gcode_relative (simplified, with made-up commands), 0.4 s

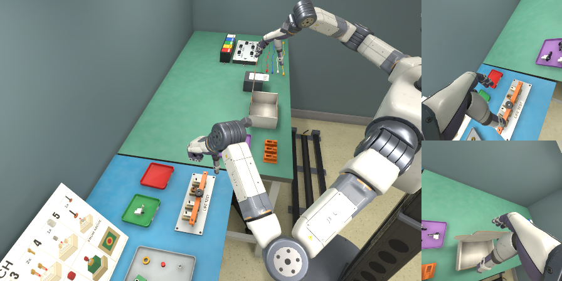R 599 -126 373, 0 0 -100, 100 0 0, 96, tips 15 -12 123, 21 106 124, 4 106 125, -13 107 122, -28 104 102. L 498 389 226, 0 0 -100, -100 7 0, 84, tips 15 4 124, 23 -94 126, 6 -97 125, -10 -40 66, -22 -39 59. Camera 81 846 886, 48 -56 -67, -76 -66 0

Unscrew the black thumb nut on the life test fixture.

T2 G91 G1 X9.0 Y6.5 Z-56.1 A0.1 B0.0 C-11.1 S48.4
T2 M100 (thumb) 0.1 -15.9 0.2
T2 M100 (index) 0.5 13.1 0.1
T2 M100 (middle) -0.1 15.3 0.0
